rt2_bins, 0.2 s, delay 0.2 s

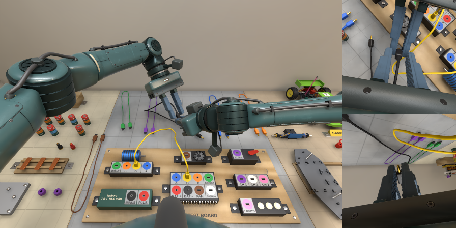R 492 -32 911, 60 47 -64, -62 79 0, 10. L 510 -18 927, -51 -40 -76, -62 79 0, 24. Base. Head 0 43. Camera 112 0 1294, 73 0 -68, 0 -100 0

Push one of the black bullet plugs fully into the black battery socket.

0 128 128 128 128 128 128 255 128 128 128 128 128 128 255 128 128 128 128 128
